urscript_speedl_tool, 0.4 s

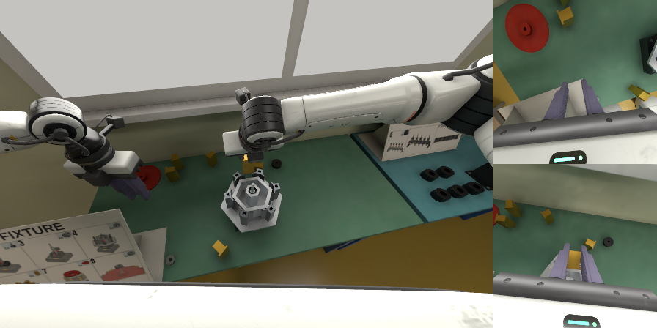R 0 385 340, -10 86 49, 98 0 20, 24. L -310 429 223, 0 100 0, 100 0 -2, 31. Base. Head 1 52. Camera 605, 0 79 62, 100 0 0

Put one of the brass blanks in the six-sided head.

speedl(in_tool([-0.019, 0.001, 0.030, 0.00, 0.00, 0.00]), a=5) # right
rq_move(255) # right
speedl(in_tool([0.000, 0.000, 0.000, 0.00, 0.00, 0.00]), a=5) # left
rq_move(194) # left
set_base([0.000, 0.000, 0.000])
set_head([0.00, 0.00])
